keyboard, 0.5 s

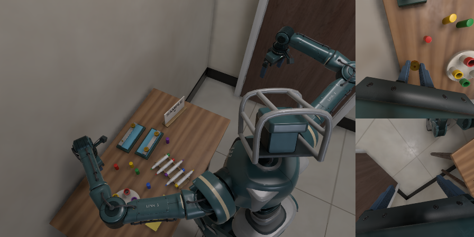R 450 914 894, 0 100 0, -81 0 -58, 110. L -381 1069 453, 0 100 0, 66 0 -75, 24. Base. Camera 1158, -1 83 55, 100 2 0

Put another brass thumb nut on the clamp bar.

L> d61 f10 w108 q30 x11
